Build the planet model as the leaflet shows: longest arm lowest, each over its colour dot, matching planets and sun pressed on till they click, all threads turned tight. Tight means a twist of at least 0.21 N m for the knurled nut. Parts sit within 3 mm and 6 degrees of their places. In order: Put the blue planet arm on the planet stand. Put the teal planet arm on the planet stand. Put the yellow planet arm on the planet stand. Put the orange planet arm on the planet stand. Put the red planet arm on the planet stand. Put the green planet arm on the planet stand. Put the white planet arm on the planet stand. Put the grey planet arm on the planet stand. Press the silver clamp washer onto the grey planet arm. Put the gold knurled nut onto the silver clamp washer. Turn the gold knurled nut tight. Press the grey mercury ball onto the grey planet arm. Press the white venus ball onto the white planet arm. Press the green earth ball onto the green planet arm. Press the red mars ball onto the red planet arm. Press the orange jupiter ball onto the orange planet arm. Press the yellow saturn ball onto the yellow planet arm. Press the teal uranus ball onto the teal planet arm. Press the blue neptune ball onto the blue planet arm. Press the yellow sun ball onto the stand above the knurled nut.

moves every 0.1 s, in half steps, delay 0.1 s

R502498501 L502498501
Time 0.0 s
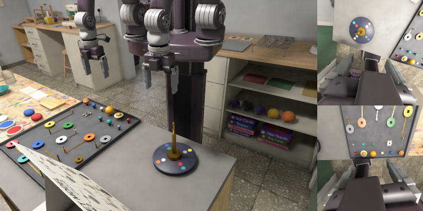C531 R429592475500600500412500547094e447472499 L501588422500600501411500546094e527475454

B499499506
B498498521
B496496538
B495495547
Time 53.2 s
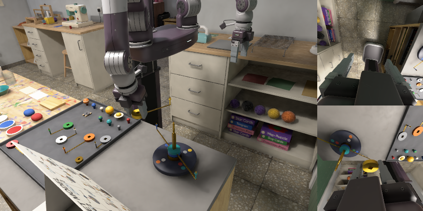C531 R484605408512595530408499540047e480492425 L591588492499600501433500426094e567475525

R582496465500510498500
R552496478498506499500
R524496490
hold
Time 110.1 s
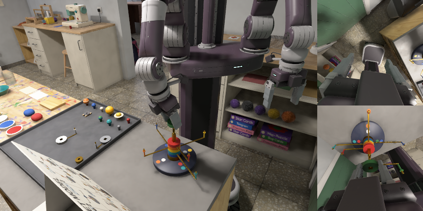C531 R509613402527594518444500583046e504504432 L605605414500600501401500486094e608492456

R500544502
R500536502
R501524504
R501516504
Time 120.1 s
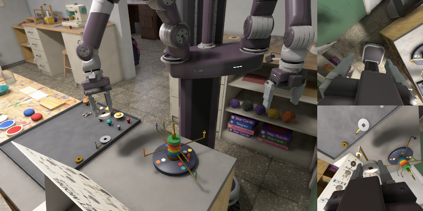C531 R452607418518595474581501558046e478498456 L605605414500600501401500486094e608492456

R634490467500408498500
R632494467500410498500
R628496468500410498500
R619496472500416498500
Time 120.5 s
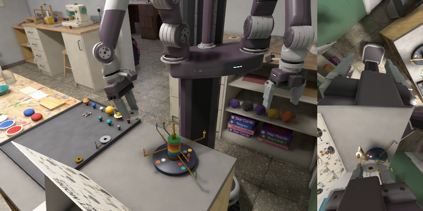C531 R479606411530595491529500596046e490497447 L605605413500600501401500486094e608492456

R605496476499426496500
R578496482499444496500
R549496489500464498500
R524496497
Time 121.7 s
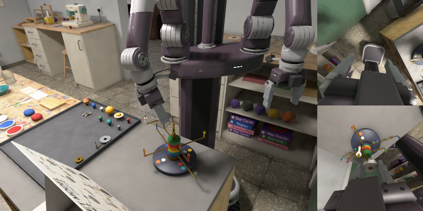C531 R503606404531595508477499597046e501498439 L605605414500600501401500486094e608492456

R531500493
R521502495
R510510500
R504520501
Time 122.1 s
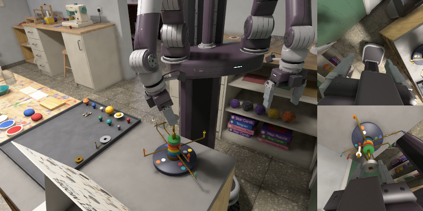C531 R508607402532594509475500597046e503499437 L605605414500600501401500486094e608492456

R500530502498500500500
R500536502
R500544502
R500546502
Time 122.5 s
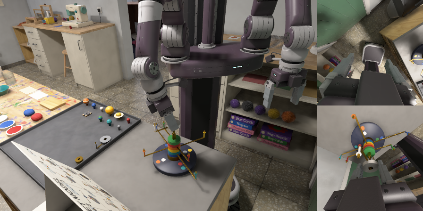C531 R508614402532595508475500597046e502504434 L605605414500600501401500486094e608492456

R500536502
R501524504
R501514504
R500510502
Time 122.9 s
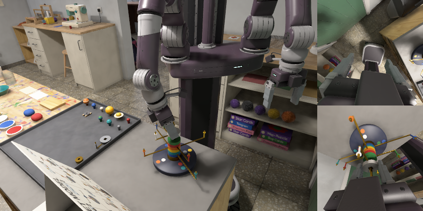C531 R508622402532595508475500597046e501508431 L605605413500600501401500486094e608492456

hold
hold
hold
R500506502
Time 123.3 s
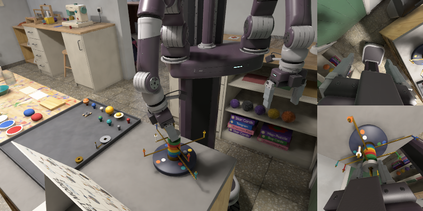C531 R508623402532595508475500597046e501509430 L605605414500600501401500486094e608492456

R501516504
R501518504
R500512502
R500504502
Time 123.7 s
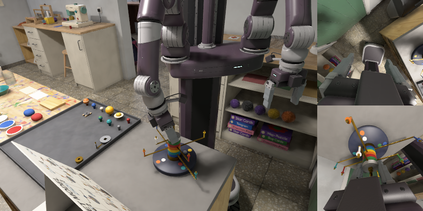C531 R508627402532595508475500597046e500512429 L605605413500600501401500486094e608492456

hold
hold
hold
R500498502
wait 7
R500498502500500500511
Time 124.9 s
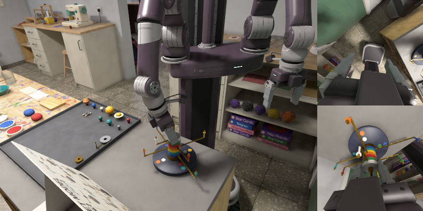C531 R508627402532595508475500597046e500512429 L605605414500600501401500486094e608492456

hold
hold
hold
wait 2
R502488501
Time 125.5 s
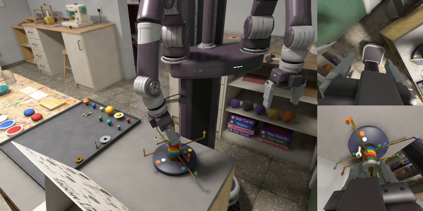C531 R508627402532595508475500597057e500512429 L605605414500600501401500486094e608492456

R501476504
R490468511500506502500
R472470523499516504500
R446480541500530508500
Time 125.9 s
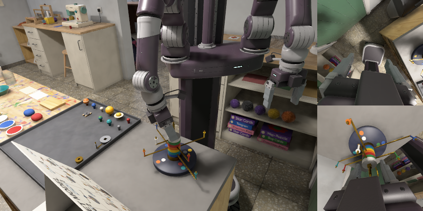C531 R506621404531595506480500598057e499507433 L605605414500600501401500486094e608492456

R422492555498542511500
R404498563501552512500
R393500568502558516500
R388500565504562518500
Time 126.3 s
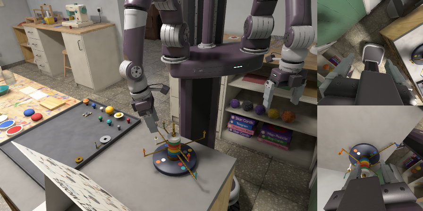C531 R487621416523597496515500599057e490502443 L605605414500600501401500486094e608492456

R387502561506562517500
R384508558508562515500
R383520552509560514500
R385542545511558514500
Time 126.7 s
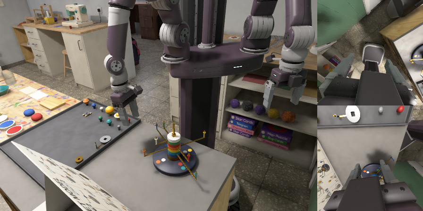C531 R463623428511599492556500583057e478503451 L605605414500600501401500486094e608492456

R390562540511556514500
R397574534511552512500
R408574528511546510500
R431558520508534508500
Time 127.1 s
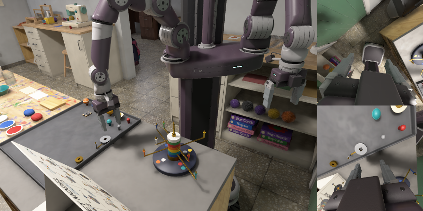C531 R441637434504600498583498556057e464516450 L605605414500600501401500486094e608492456

R456538512504522507500
R479518507501510506500
hold
hold
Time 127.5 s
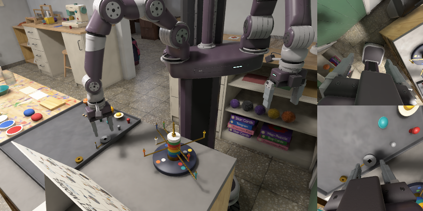C531 R435642436501600500588500548057e460522450 L605605414500600501401500486094e609492456

hold
R498514500
R498530500500502500500
R500540500
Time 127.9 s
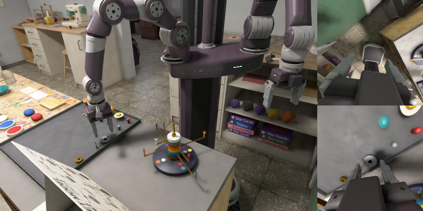C531 R435645436501600500588500547057e459525449 L605605414500600501401500486094e608492456

R500540500
R502532501500500502500
R502520501
R502508501
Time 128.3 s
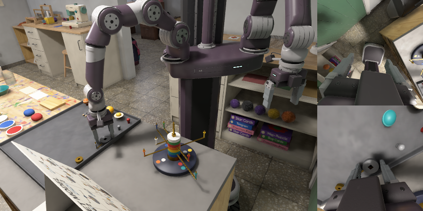C531 R435653435500600500588500547057e457531448 L605605414500600501401500486094e608492456

hold
hold
R500498502500500500460
R500498502500500500460
R500498502500500500460
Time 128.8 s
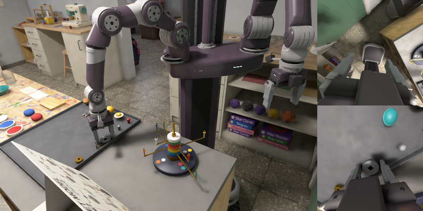C531 R435653435500600500588500547046e457532448 L605605414500600501401500486094e608492456

R500498502498500500490
R500498502498500500490
R502498501500500500490
hold
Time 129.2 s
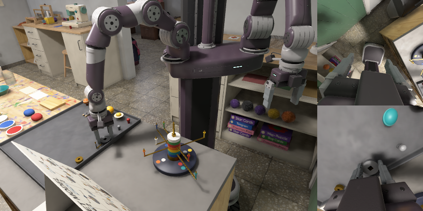C531 R435653435500600500588500547046e457531448 L605605414500600501401500486094e608492456

hold
hold
hold
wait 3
R500482502
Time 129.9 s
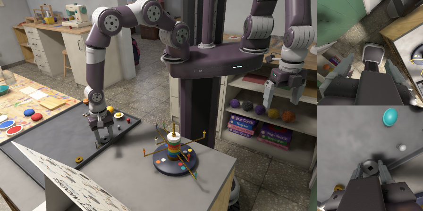C531 R435653435500600500588500547046e457531448 L605605414500600501401500486094e608492456

R502464501500498500500
R513434493500486500500
R529408485500470500500
R549390472500450500500
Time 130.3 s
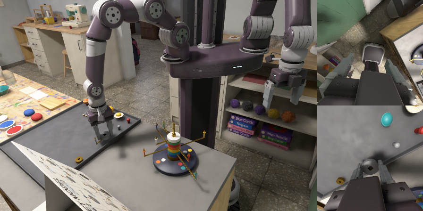C531 R437641434499600500583500556046e462520449 L605605414500600501401500486094e608492456

R567386462500432500500
R578386455500418498500
R583390452501414498500
R587402449501408498500
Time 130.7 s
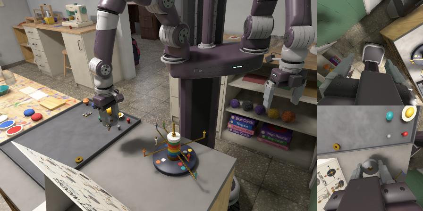C531 R452618425499600500542501591046e479501448 L605605414500600501401500486094e608492456

R591418448501406498500
R595446447500402498500
R595472447500402498500
R594488445500402498500
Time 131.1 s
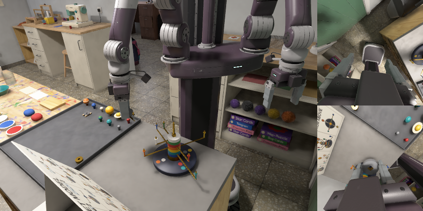C531 R471607414499600500475500597046e494493447 L605605414500600501401500486094e608492456

R594494445501402498500
R594496445500402498500
R595498447500402498500
R591498450500406498500
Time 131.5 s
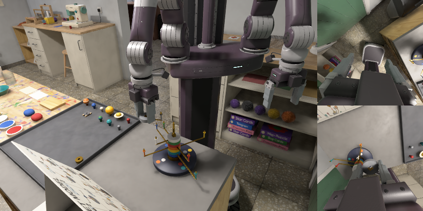C531 R490606402499600500418499558046e504494442 L605605414500600501401500486094e608492456

R582498454500416498500
R560498468500438498500
R538498479500460498500
R519498492500480498500
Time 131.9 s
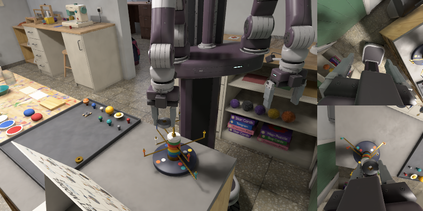C531 R503606395499600500401499515046e510495438 L606605413500600501401500486094e608492456

hold
hold
hold
R509498512
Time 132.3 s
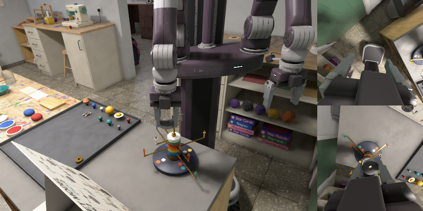C531 R504606395500600500401500512046e511495437 L605605414500600501401500486094e608492456

R518500523500498500500
R523500530
R524500531
R519500528
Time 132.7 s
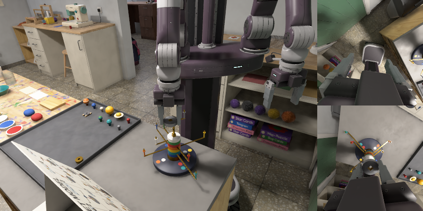C531 R507607399500600500401500511046e512494439 L605605414500600501401500486094e608492456

R513502520500498500500
R507510511
R503520505
R501530504
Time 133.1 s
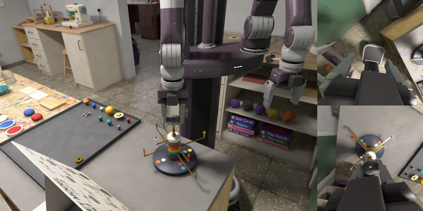C531 R509610402500600500401500510046e514494439 L605605414500600501401500486094e608492456

R500538502
R500542502
R500544502
R501536504
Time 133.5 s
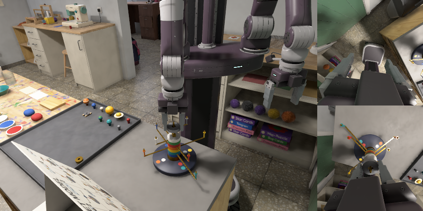C531 R509619402500600500401500510046e513500434 L605605414500600501401500486094e608492456

R501526504
R500518502
R500514502
R500508502
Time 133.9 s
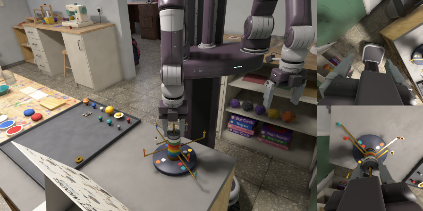C531 R509624402500600500401500510046e513504431 L605605414500600501401500486094e608492456

hold
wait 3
R501498504500500500511
hold
hold
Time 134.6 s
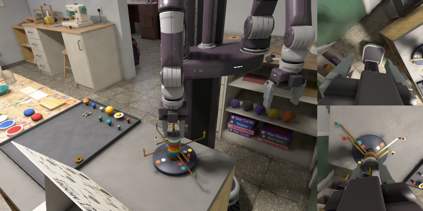C531 R509624402500600500401500510057e513504431 L605605414500600501401500486094e608492456

hold
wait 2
R500486500
R499474504
R492466518500502500500
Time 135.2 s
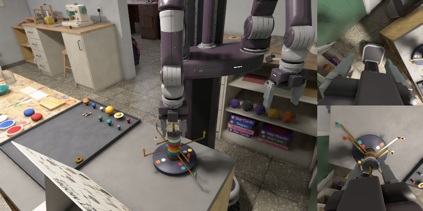C531 R509622402500600500401500510057e513502432 L605605413500600501401500486094e608492456

R478470536500504500500
R458480565500508500500
R441492592500510500500
R431498608500512500500
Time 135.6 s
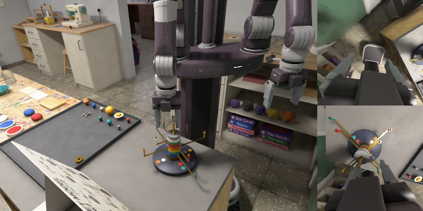C531 R501618414500600500401500515057e507497440 L605605414500600501401500486094e608492456

R423498612500512502500
R421498613502512501500
R419498613502512501500
R418498607502514501500
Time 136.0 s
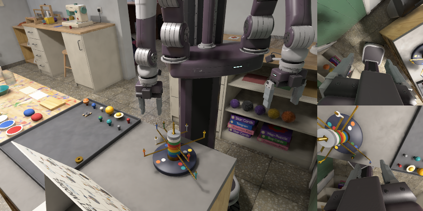C531 R485618437501600499403501523057e495494452 L605605414500600501401500486094e608492456

R417498603502514501500
R416500599502514501500
R415500594502514501500
R412500588502514501500
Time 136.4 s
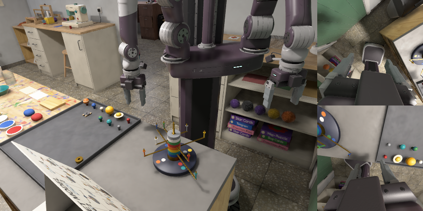C531 R468618456501600499406501533057e482494465 L605605414500600501401500486094e608492456

R408498583503514503500
R405498577503514503500
R404500572502514501500
R400500566502514501500
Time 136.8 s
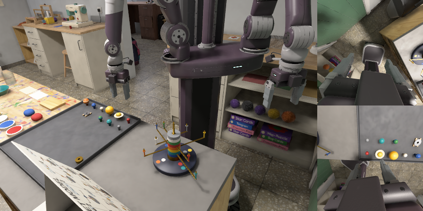C531 R448618472501600499409501542057e472496477 L605605414500600501401500486094e608492456

R397502561502514501500
R391512554502514501500
R390528548502514501500
R389550542503512503500
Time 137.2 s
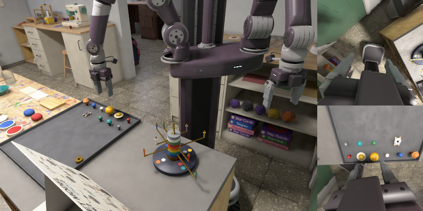C531 R426621483501600499414502551057e461504484 L605605414500600501401500486094e608492456

R394566537501512504500
R400578529501512504500
R407578526501510504500
R428562519501508504500
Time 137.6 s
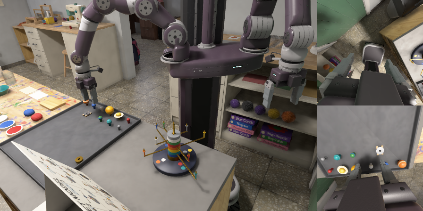C531 R405636489501600499419501558057e447524487 L605604414500600501401500486094e608492456

R451540511
R477518505
hold
hold
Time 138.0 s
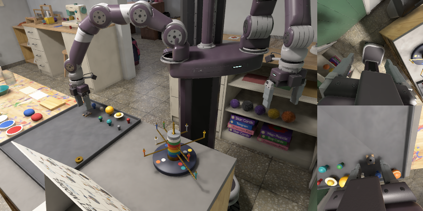C531 R398641491500600500420500559057e444532488 L605605414500600501401500486094e609492456

R500500500
hold
R500502500500500500488
R502512501
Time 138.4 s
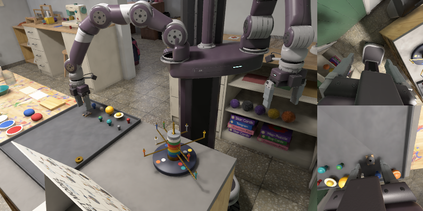C531 R398642490500600500420500559056e444532488 L605605414500600501401500486094e608492456

R503528503
R503540505
R503542505
R503532503
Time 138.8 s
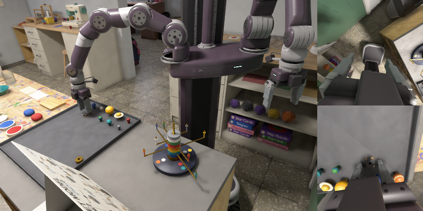C531 R398649491500600500420500559045e442538489 L605605414500600501401500486094e608492456

R502520500
R502508500
hold
hold
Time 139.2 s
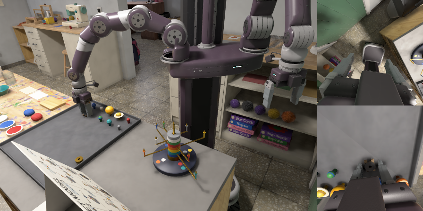C531 R398652491500600500420500559045e442541489 L605605414500600501401500486094e609492456

R502498501500500500460
R502498500500500500460
R502498500500500500460
R502498500500500500490
R502498501500500500490
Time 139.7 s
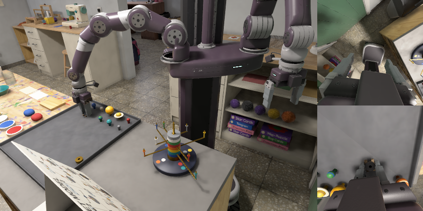C531 R399652491500600500420500559031e442541489 L605605414500600501401500486094e608492456

R500498502500500500490
hold
hold
R502498500
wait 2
R514488491500498500500
R530474477500496500500
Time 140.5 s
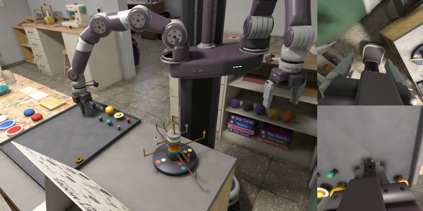C531 R398652491500600500420500559031e442541489 L605605414500600501401500486094e608492456

R555454454500492500500
R575438435500486500500
R589428424500484498500
R594424419500484498500
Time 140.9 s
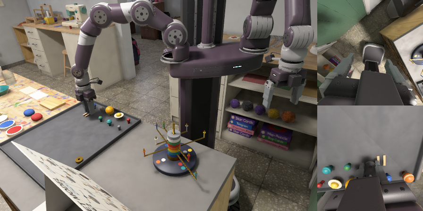C531 R411642481499600500415499553031e449523480 L605605414500600501401500486094e609492456

R594424419500482498500
R596424418499482496500
R596424418499482496500
R596424418499482496500
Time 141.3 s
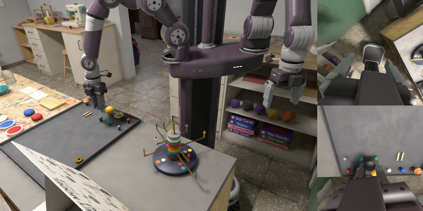C531 R430627464499600500410499543031e463506469 L605605414500600501401500486094e608492456

R596424418499482496500
R598426416499482496500
R601436413498482499500
R605450412498482499500
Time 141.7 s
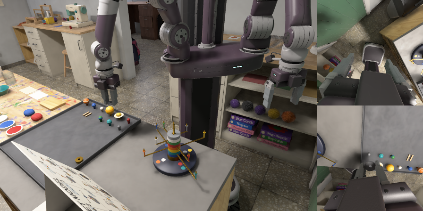C531 R450612446499600501405499531031e482493462 L605605414500600501401500486094e608492456

R606472410497482497500
R606486408499480496500
R608496409499480496500
R610498407497480497500
